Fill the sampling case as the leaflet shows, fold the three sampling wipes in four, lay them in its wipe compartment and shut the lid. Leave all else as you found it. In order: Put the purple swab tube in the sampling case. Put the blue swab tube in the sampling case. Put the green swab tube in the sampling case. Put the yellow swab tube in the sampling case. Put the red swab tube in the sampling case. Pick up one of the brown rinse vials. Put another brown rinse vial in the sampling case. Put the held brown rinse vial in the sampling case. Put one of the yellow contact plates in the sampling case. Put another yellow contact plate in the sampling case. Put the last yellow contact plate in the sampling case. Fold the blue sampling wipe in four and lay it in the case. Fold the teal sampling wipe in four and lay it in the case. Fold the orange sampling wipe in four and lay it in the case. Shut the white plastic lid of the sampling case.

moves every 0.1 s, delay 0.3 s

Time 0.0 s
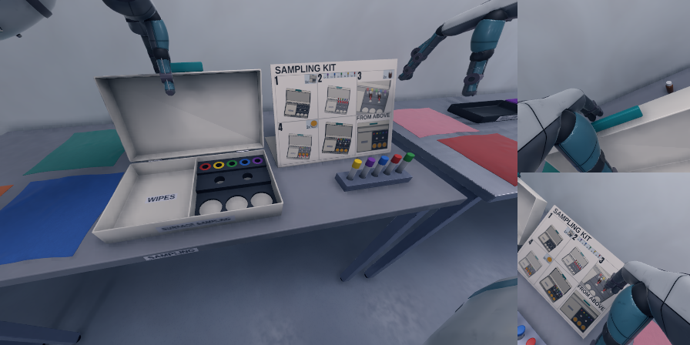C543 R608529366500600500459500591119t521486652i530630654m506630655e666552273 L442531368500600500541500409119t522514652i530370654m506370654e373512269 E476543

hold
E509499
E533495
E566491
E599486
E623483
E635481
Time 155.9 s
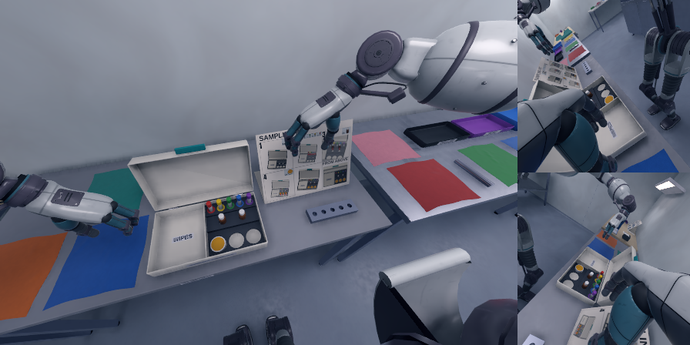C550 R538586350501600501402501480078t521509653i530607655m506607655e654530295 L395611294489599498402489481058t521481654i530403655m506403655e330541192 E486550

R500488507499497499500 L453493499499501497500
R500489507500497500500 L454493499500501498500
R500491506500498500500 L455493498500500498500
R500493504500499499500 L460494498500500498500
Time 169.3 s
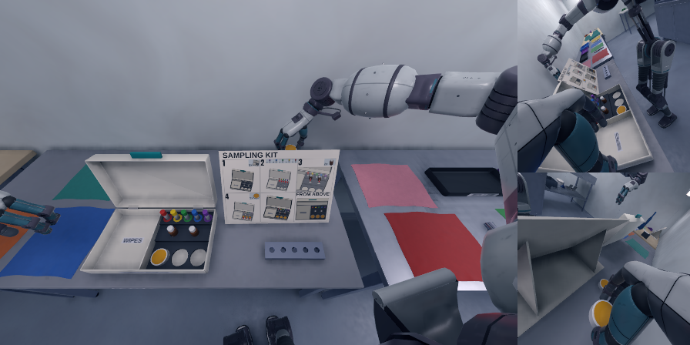C550 R535625394502600501404502471048t521522653i530591654m506591654e629538326 L355605292500600500401500483058t521481654i530403655m506403655e332543182 E486550

R500457500e503485496
R500457500e502485496
R498459498500501499500e501485497
R495461494e502485496
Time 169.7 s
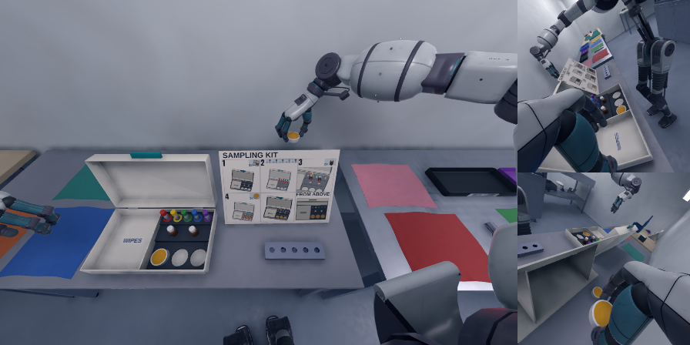C550 R535607394502600501404502471048t521522653i530591654m506591654e631531323 L355604292500600500401500483058t521481654i530403655m506403655e332543182 E486550

R489464486499501500500e503487495
R484469479499502500500e504488494
R480480472500503500500e505491494
R477489469500503500500e505493494
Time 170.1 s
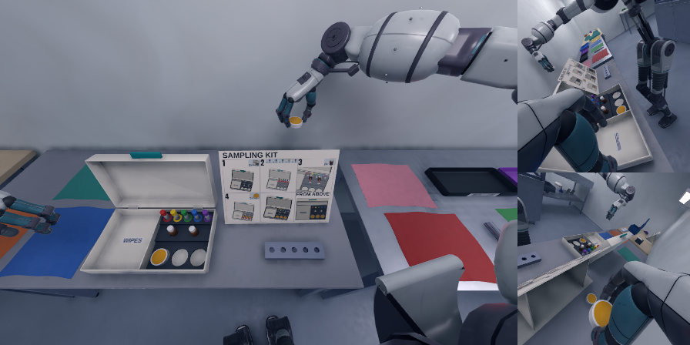C550 R534589392502600501404503472048t521522653i530591654m506591654e632525322 L355605292500600500401500483058t521481654i530403655m506403655e332543182 E486550

R476495467500503500500e504495495
R475497466500503501500e503495496
R476502465499503501500
R476501466499503500500
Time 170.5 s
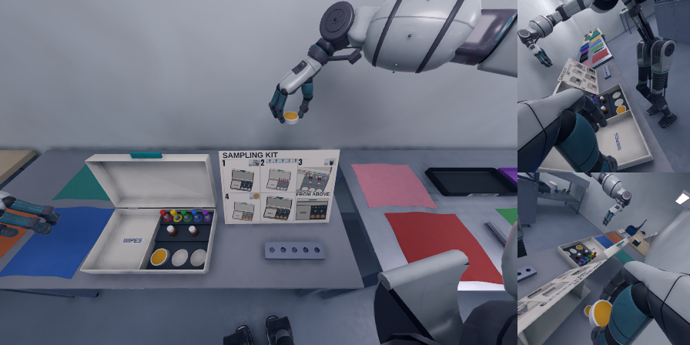C550 R524581380503600501403503476048t521522653i530591655m506591654e634521319 L355605292500600500401500483058t521481654i530403655m506403655e332543182 E486550

R476499466500503500500
R475500466500503501500e498493500
R475500466500503501500e496491501
R475500466500503501500e494491503
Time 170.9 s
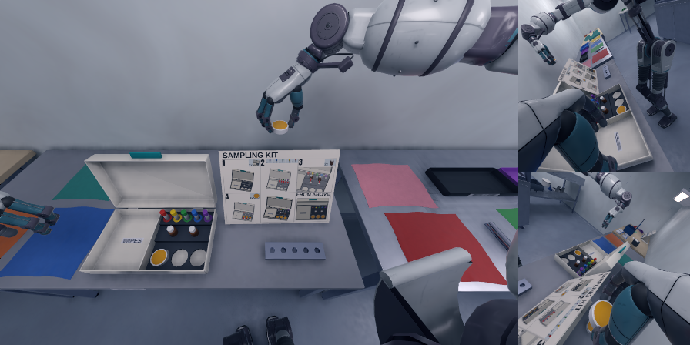C550 R514581364503600501402503481048t521522653i530591654m506591654e634519318 L355604292500600500401500483058t521481654i530403655m506403655e332543182 E486550

R475501466499503501500e492491505
R476502466499503500500
R475500467500503500500
R474504467500502501500
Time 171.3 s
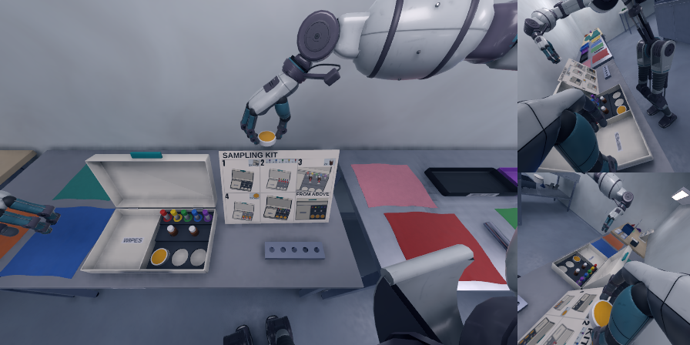C550 R502581350503600501401503486048t521522653i530591654m506591654e631515320 L355605292500600499401500483058t521481654i530403655m506403655e332543182 E486550

R473506468500502501500e481487511
R473508469500502501500e477484512
R472511470500502500500
R472515472500502500500
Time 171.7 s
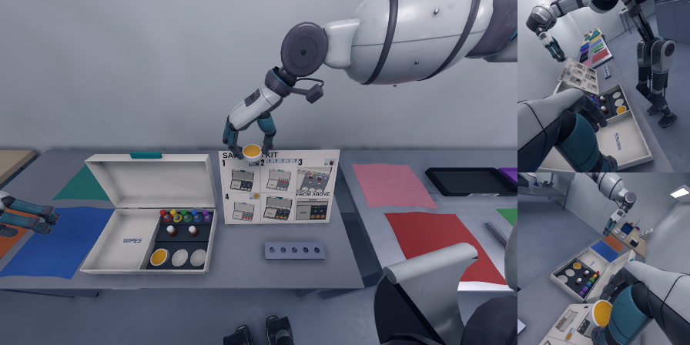C550 R491582335503600500401503490048t521522653i530591655m506591654e624509325 L355604292500600500401500483058t521481654i530403655m506403655e332543182 E486550

R472516474500502501500
R472518476500502501500e464491517
R472520477500502501500e461493518
R471521478e460499519
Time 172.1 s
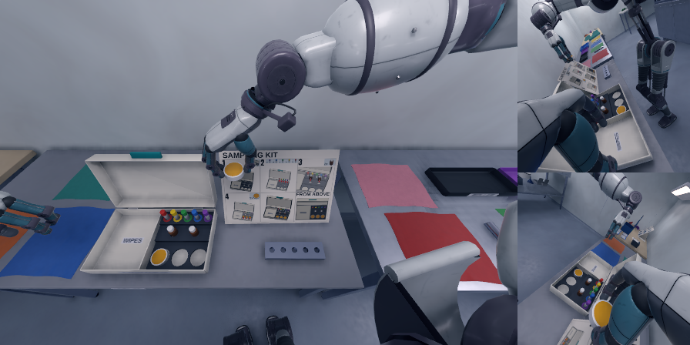C550 R479587322504600501400504493048t521522653i530591654m506591654e611504332 L355605292500600500401500483058t521481654i530403655m506403655e332543182 E486550

R471524478500501501500e459506520
R471522479500502501500e457509518
R471522479
R471522480
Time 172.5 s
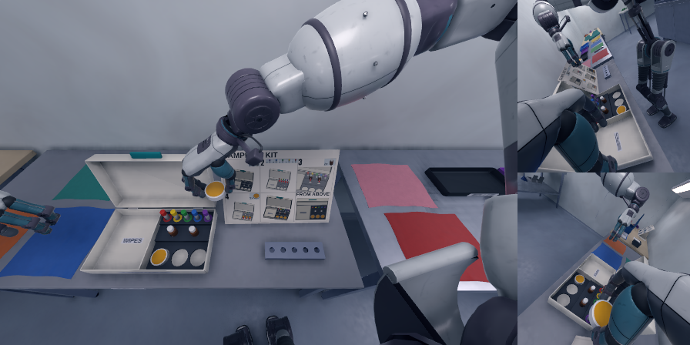C550 R466596312503600500400503495048t521522653i530591655m506591654e592503340 L355605292500600499401500483058t521481654i530403655m506403655e332543182 E486550

R471523480501502501500
R472523479
R472524479e458527512
R473525481500501500500
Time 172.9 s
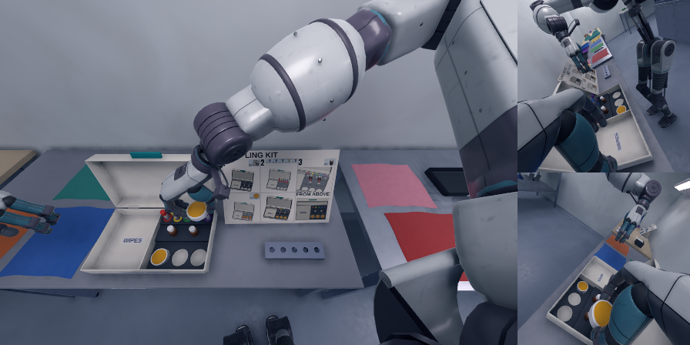C550 R453606303503600500400503497048t521522653i530591655m506591654e573511348 L355605292500600500401500483058t521481654i530403655m506403655e332543182 E486550

R476529483500502500500
R480534486
R486538490e478541504
R491540493t502511499i499493499m501497500e485540502
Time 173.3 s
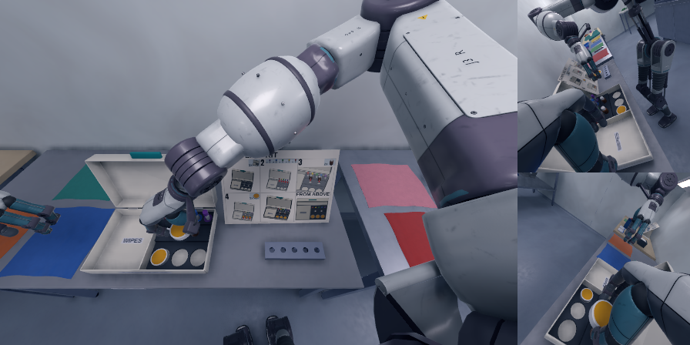C550 R441617294504600500400504500048t521522653i530591655m506591654e555523353 L355605292500600500401500483058t521481654i530403655m506403655e332543182 E486550

R496541496e492540501
R499541499e497539500
R500536500e500533499
R501529500e501526498
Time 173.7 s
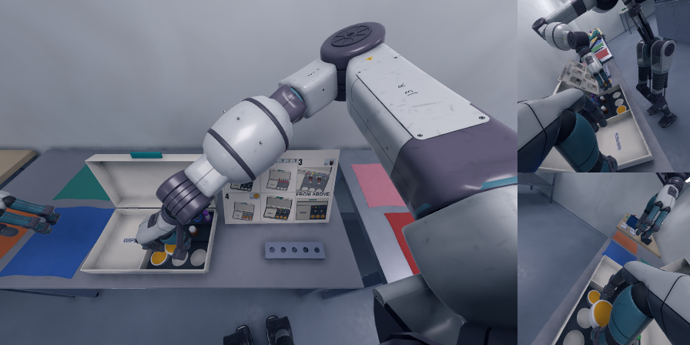C550 R435634290504600500400504501048t522523653i530591655m506591655e547540354 L355605292500600500401500483058t521481654i530403655m506403655e332543182 E486550

R501520500e501518499
R501513500e501512499
Re501506500
R500501500
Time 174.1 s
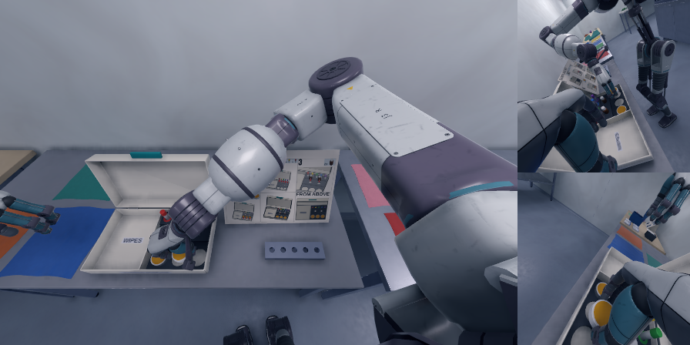C550 R435648290503600500400503501048t522523653i529591655m506591655e547552353 L355605292500600500401500483058t521481654i530403655m506403655e332543182 E486550

hold
hold
R500500500
R501502500500500501500
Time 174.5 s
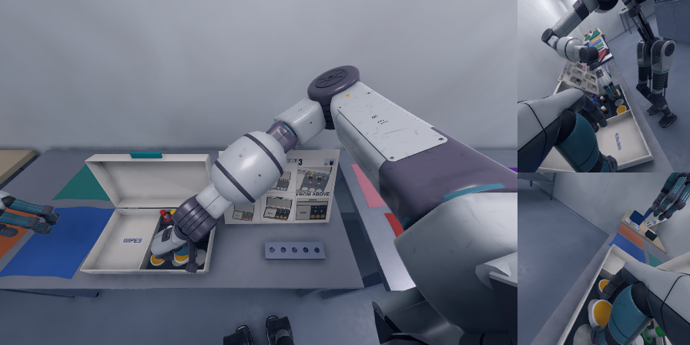C550 R435650289503600500400503501048t522523653i529591655m506591655e547553353 L355605292500600500401500483058t521481654i530403655m506403655e332543182 E486550

R501504500t500511499
R502505501
R503506501e501502499
R503508500
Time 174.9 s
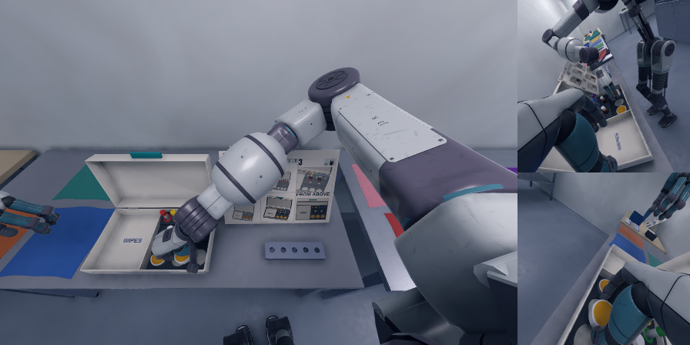C550 R436651289502600500400502501048t522523653i529591655m506591655e548555353 L355605292500600500401500483058t521481654i530403655m506403655e332543182 E486550

R502509500
R502509500
R501508501
R500507500
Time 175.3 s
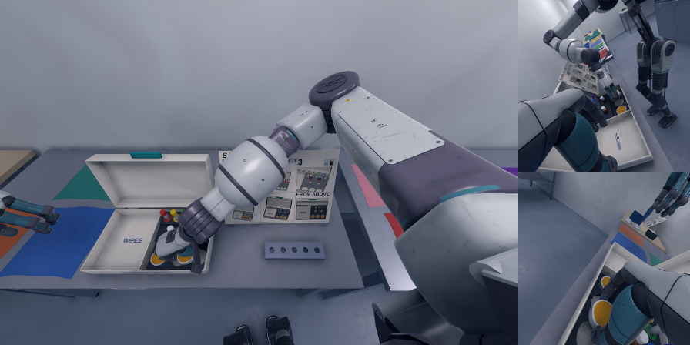C550 R437655290502600500400502501048t522523654i529591655m506591655e549557353 L355605292500600500401500483058t521481654i530403655m506403655e332543182 E486550

R500504500
R500502500
hold
hold
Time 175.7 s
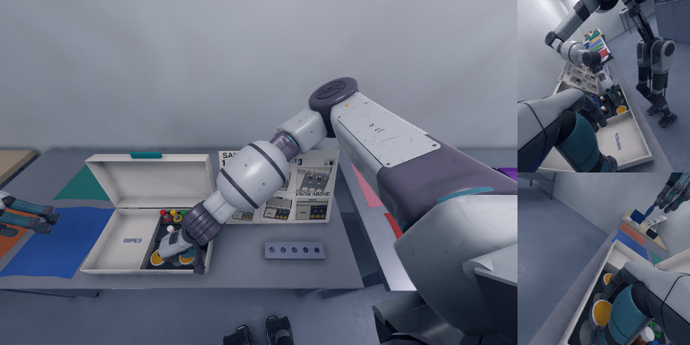C550 R437658290502600500400502501048t522523654i529591655m506591655e549560352 L355605292500600500401500483058t521481654i530403655m506403655e332543182 E486550

hold
R500501500
R500502500
R500502500
R500502500
R501503499
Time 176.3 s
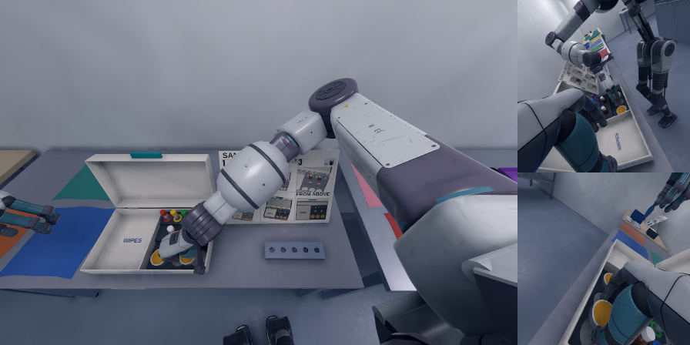C550 R437658290502600500400502501048t522523654i529591655m506591655e549560352 L355605292500600500401500483058t521481654i530403655m506403655e332543182 E486550

R501503499
R500503500
R500503500
R500500500t499510498
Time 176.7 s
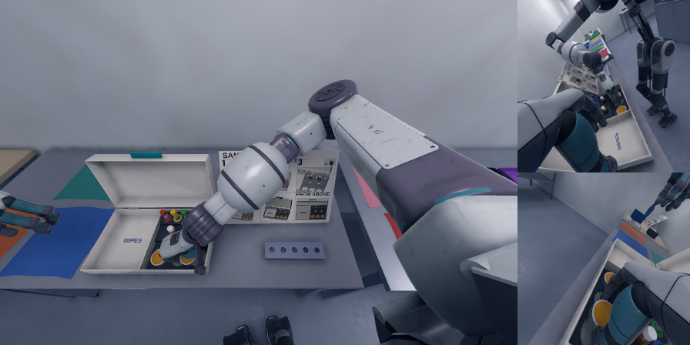C550 R437659290502600500400502501048t522523654i529591655m506591655e550561352 L355605292500600500401500483058t521481654i530403655m506403655e332543182 E486550

hold
hold
hold
hold
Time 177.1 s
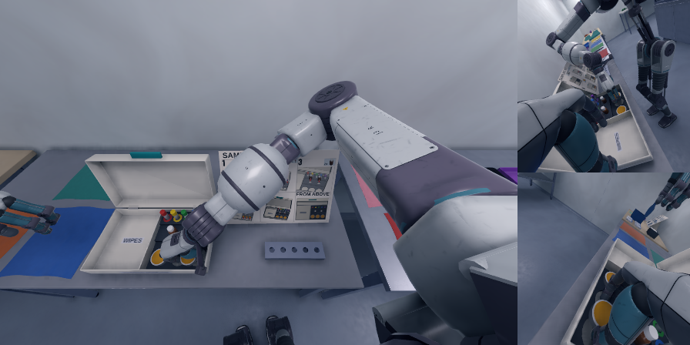C550 R437659290502600500400502501048t521523653i529591655m506591655e550561352 L355605292500600500401500483058t521481654i530403655m506403655e332543182 E486550

hold
Rt501507499i500495499m500498499
Rt500502500i500499500m500499500
Rt500499500i500501500m500501500
hold
Rt500499500i500501500m500501500
Rt500499500i500501500m500501500
Rt500496500i500504500m500504500
Rt500496500i500504500m500504500
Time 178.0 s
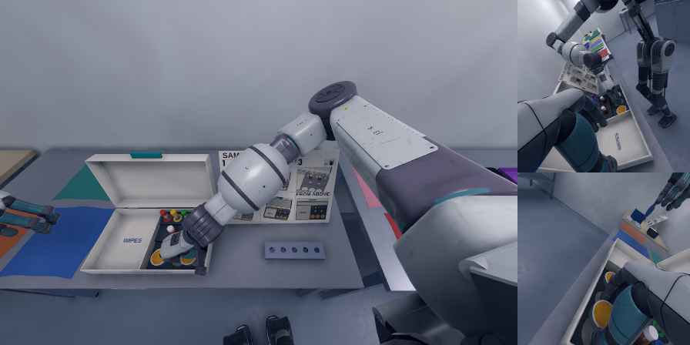C550 R437659290502600500400502501052t521521653i530593655m506593655e550561352 L355605292500600500401500483058t521481654i530403655m506403655e332543182 E486550

Rt500497500m500504500
Rt501500500
Rm500501499
Rt501502500
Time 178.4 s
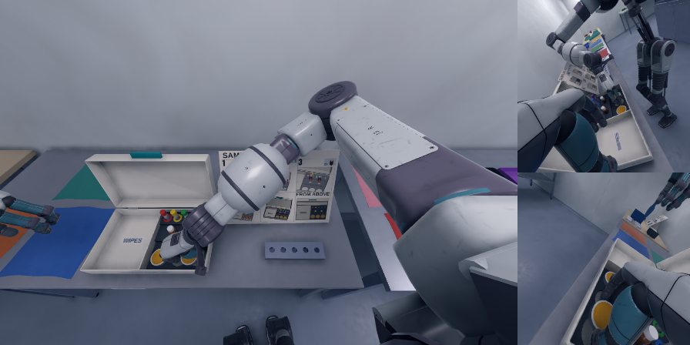C550 R437659290502600500400502501059t520517653i530596655m506597655e550561352 L355605292500600500401500483058t521481654i530403655m506403655e332543182 E486550

hold
Rt500501500
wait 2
R499499500500500499500
R499499500500500498500
R499499500500500496500
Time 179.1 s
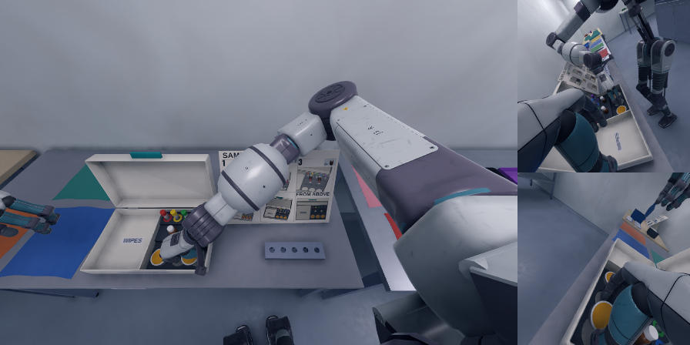C550 R437659290502600500400502501058t521519653i530597655m506597654e550561352 L355605292500600500401500483058t521481654i530403655m506403655e332543182 E486550

R499498500500500494500
R497497501501500491500e481489500
R497497501501500490500e482497499
R497497500500500490500e485503499
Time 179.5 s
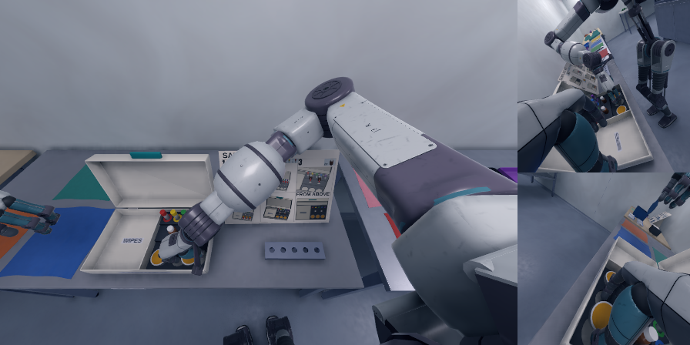C550 R437659290508600500400508501058t521519653i530597655m506598654e545557353 L355605292500600500401500483058t521481654i530403655m506403655e332543182 E486550

R497496500500500490500e485505498
R497496501500500489500e481497497
R497497500500500489500e476489497
R497498500500501489500
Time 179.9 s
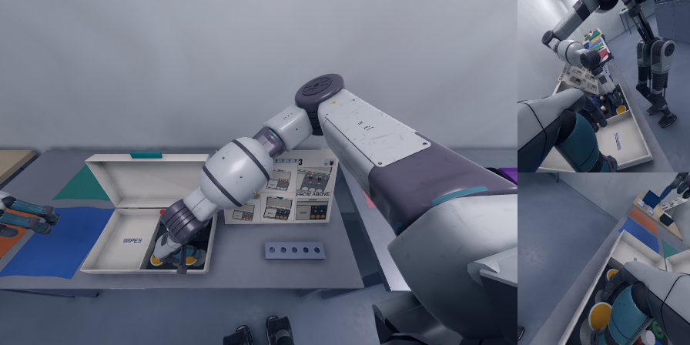C550 R437657290523597500403523501058t521519653i530597655m506598654e538558352 L355604292500600500401500483058t521481654i530403655m506403655e332543182 E486550

R497498499500501489500
R497497501501500490500
R497497501500500490500
R498498500500500491500
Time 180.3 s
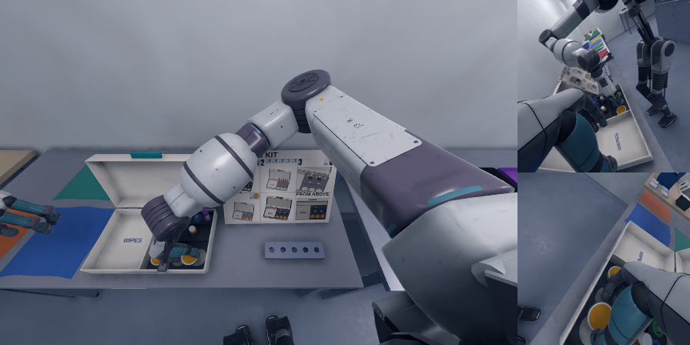C550 R436656290539592500408539501058t521519653i530597655m506598654e528553351 L355605292500600500401500483058t521481654i530403655m506403655e332543182 E486550

R498499500500500493500
R499499500500500495500
R499499500500500497500
hold
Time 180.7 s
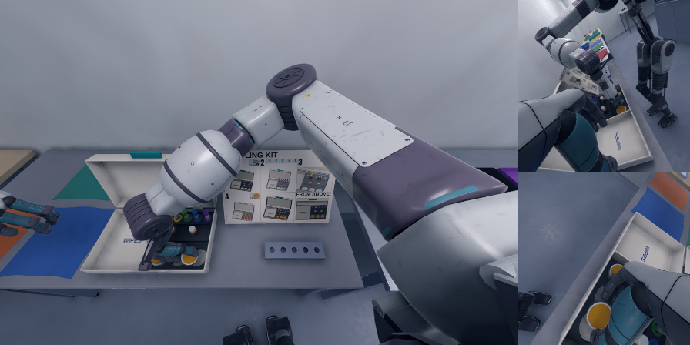C550 R436655290550586500414550501058t521519653i530597655m506598654e520551349 L355605292500600500401500483058t521481654i530403655m506403655e332543182 E486550

hold
hold
R502500500
R503500500
R503500500
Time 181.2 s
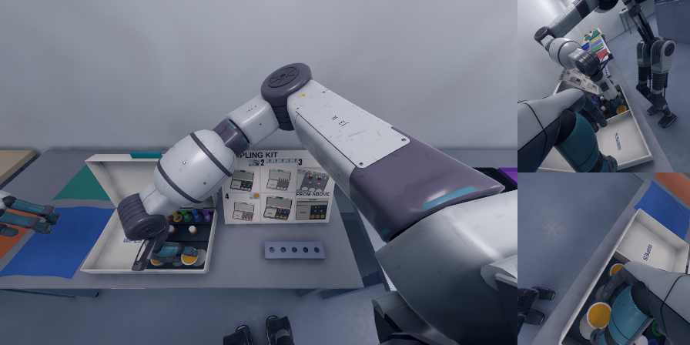C550 R435655290553585500415553501058t521519653i530597655m506598654e518550349 L355605292500600500401500483058t521481654i530403655m506403655e332543182 E486550

R504500500
R504500500
R504500500e500496501
R504500500
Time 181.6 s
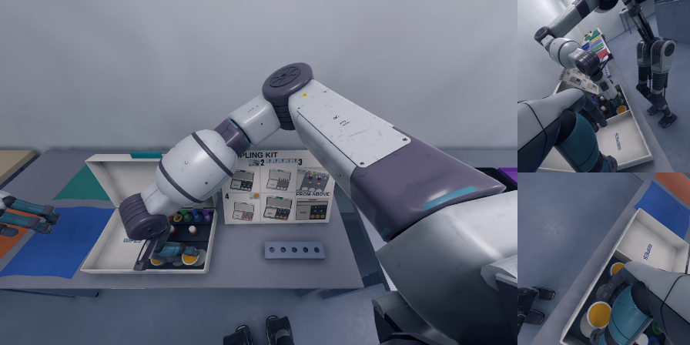C550 R437655290553585500415553501058t521519653i530597655m506598654e519550349 L355605292500600500401500483058t521481654i530403655m506403655e332543182 E486550

R504500500
R504500501
R504500500
R504501500
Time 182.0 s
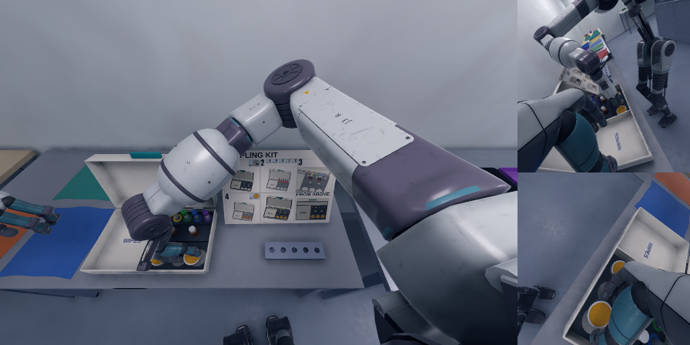C550 R439655290553585500415553501058t521519653i530597655m506598654e520549349 L355604292500600500401500483058t521481654i530403655m506403655e332543182 E486550

R504501500
R504500500
R504500500
R504500501
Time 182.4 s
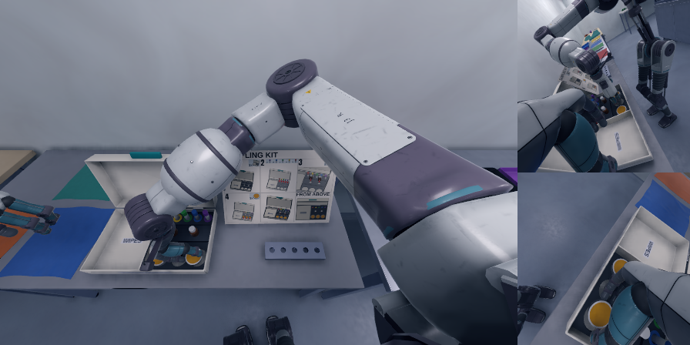C550 R440655290553585500415553501058t521519653i530597655m506598654e521549350 L355604292500600500401500483058t521481654i530403655m506403655e332543182 E486550

R503500500
R503500500
R504500500
R504500500
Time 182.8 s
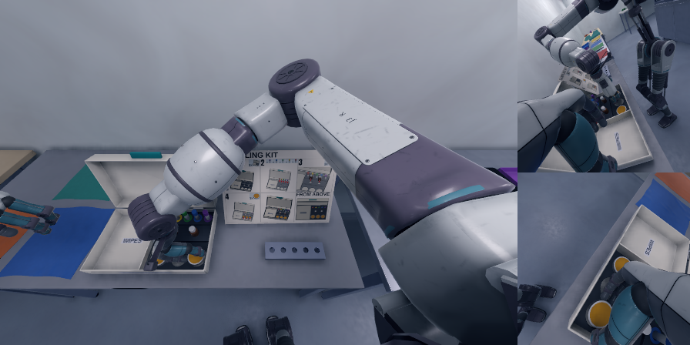C550 R442655290553585500415553501058t521519653i530597655m506598654e523549350 L355604292500600500401500483058t521481654i530403655m506403655e332543182 E486550

R504500500
R504500500
R500500500
hold
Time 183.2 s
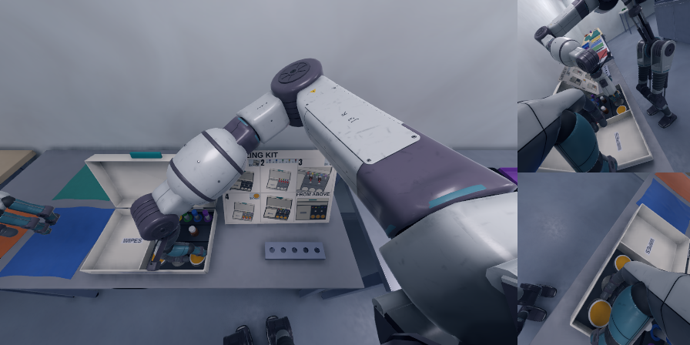C550 R443655290553585500415553501058t521519653i530597655m506598654e524549350 L355604292500600500401500483058t521481654i530403655m506403655e332543182 E486550

hold
R500500500
hold
hold
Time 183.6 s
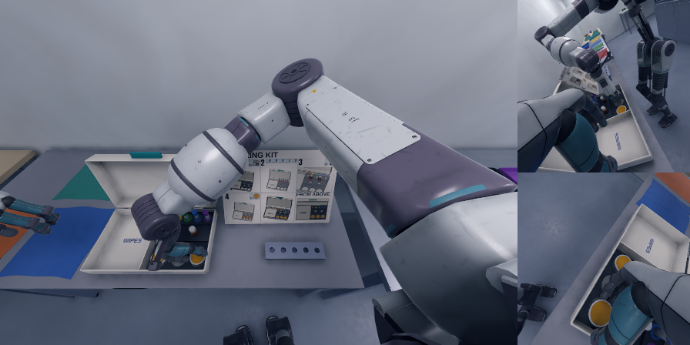C550 R443655290553585500415553501059t521519653i530598655m506598654e524549350 L355604292500600500401500483058t521481654i530403655m506403655e332543182 E486550

R500496500
R500490500i501499500
R499480500
R499472501t500498500i500502500m500501500
R500463503t500495500i500506500m500505500
R503458506500499501500t500491500i499509500m500508500e513471503
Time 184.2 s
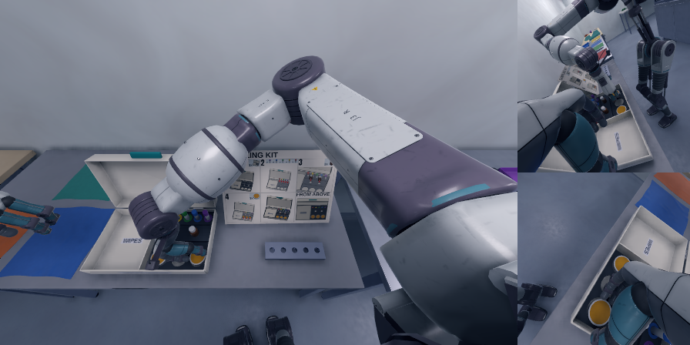C550 R443650290553585500415553501058t521519653i530597655m506598654e525546351 L355604292500600500401500483058t521481654i530403655m506403655e332543182 E486550

R507457512499498504500t500491500i500509500m500509500e525470504
R512459517499497506500t500493500
R515460520499497507500
R516460521499497507500
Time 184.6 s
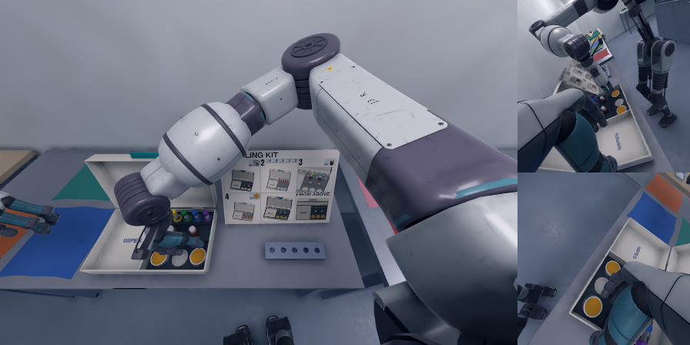C550 R445633293550587501413550499074t521511653i530605655m506605654e532534352 L355604292500600500401500483058t521481654i530403655m506403655e332543182 E486550

R515461521499496507500
R515462521499496507500e546482498
R515462521499497506500e546483496
R515461521498497506500e545487494
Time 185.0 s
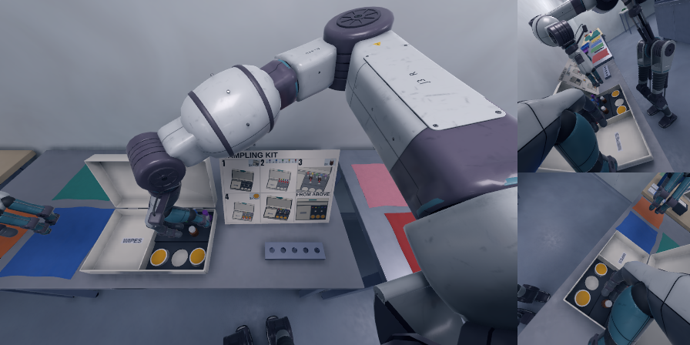C550 R451615301539592503408539494080t521508653i530608655m506608654e552526353 L355604292500600500401500483058t521481654i530403655m506403655e332543182 E486550

R516462523498496507500e546490492
R516465525499496507500
R516467528499496506500
R517471532498495506500
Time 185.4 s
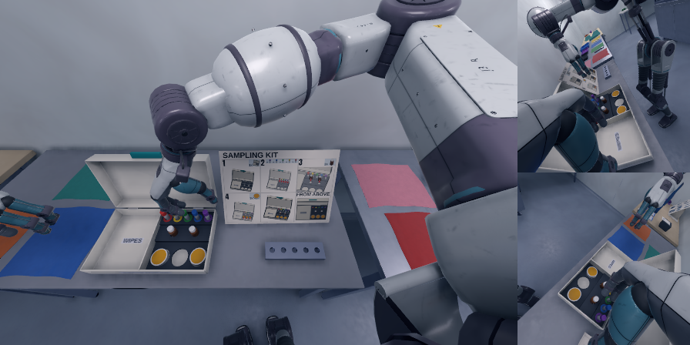C550 R457598311528596503405529488080t521508653i530608655m506608654e573520350 L355604292500600500401500483058t521481654i530403655m506403655e332543182 E486550

R518477536498494505500
R518482538498494504500
R517487541499494504500e526509491
R516492543499493504500e521509493
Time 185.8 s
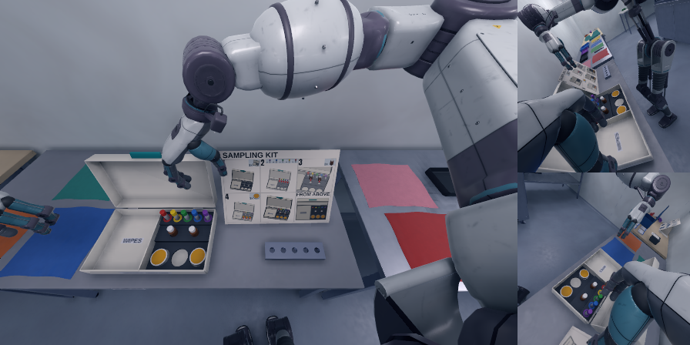C550 R465585324518598503404519480080t521508653i530608655m506608654e591522346 L355604292500600500401500483058t521481654i530403655m506403655e332543182 E486550

R516496543499493503500
R517500543498493502500
R516498544499492502500
R516500544499493502500e504509498
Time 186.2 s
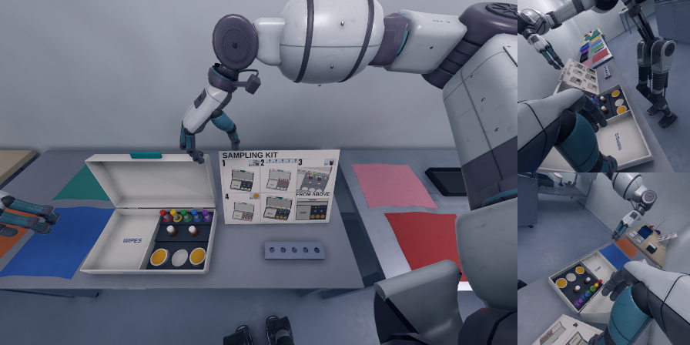C550 R472581343512599503405512470080t521508653i530608655m506608654e601527343 L355604292500600499401500483058t521481654i530403655m506403655e332543182 E486550

R516499544499493502500e501507500
R516499543500493502500e499507501
R516505543500493501500e496510503
R515507542500493502500e494510503
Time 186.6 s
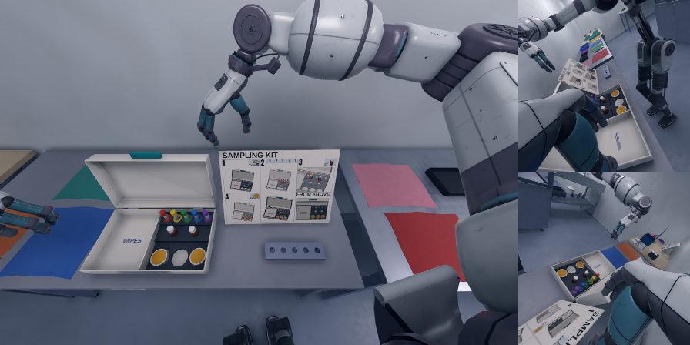C550 R479580362507600502409507459080t521508653i530608655m506608654e604532342 L355604292500600500401500483058t521481654i530403655m506403655e332543182 E486550

R513519536499494502500e493513503
R510531528499495501500e493516503
R506540518e495519503
R503543509e498519501
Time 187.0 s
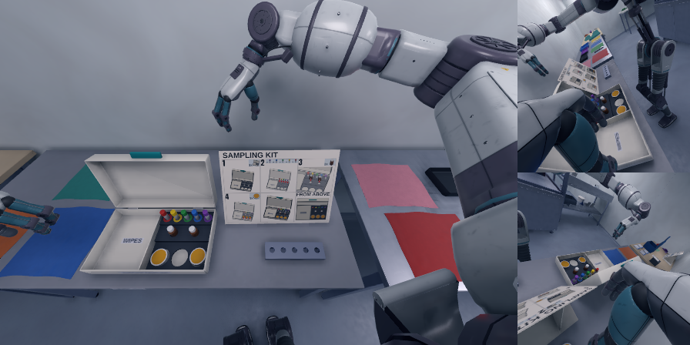C550 R486585380503600501414503450080t521508653i530608655m506608654e602537343 L355605292500600500401500483058t521481654i530403655m506403655e332543182 E486550

R501539503e500517500
R500531501e500513499
R501524500e499510500
R500513501
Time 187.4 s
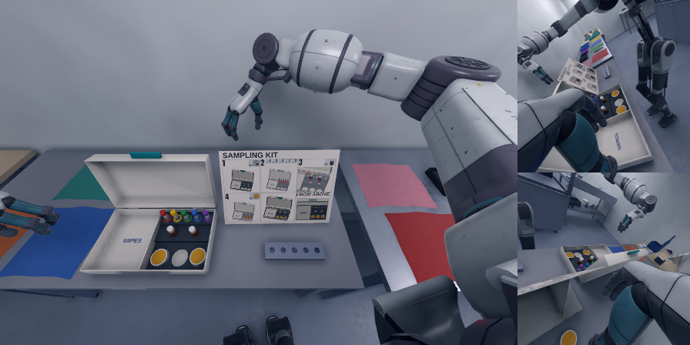C550 R488602385503600501415503448080t521508653i530608655m506608654e600545343 L355604292500600500401500483058t521481654i530403655m506403655e332543182 E486550

R500506501
R500503500
hold
hold
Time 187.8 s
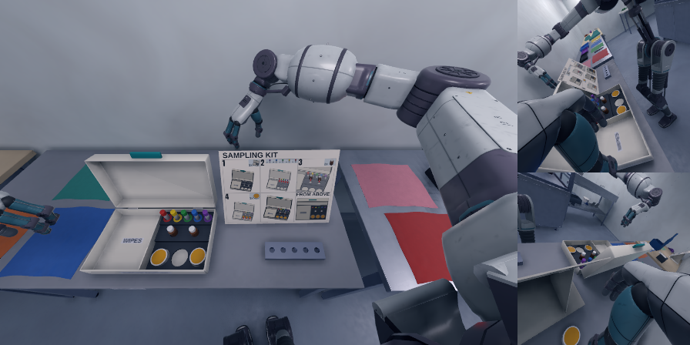C550 R488609385503600501415503448080t521508653i530608655m506608654e600548343 L355604292500600500401500483058t521481654i530403655m506403655e332543182 E486550

Ri499501500m500499500
Rt500495501i497507501m500487497
Rt500487500i495513500m501459476
Rt500482499i493515499m502451453
Rt500484498i494514497m502463449
hold
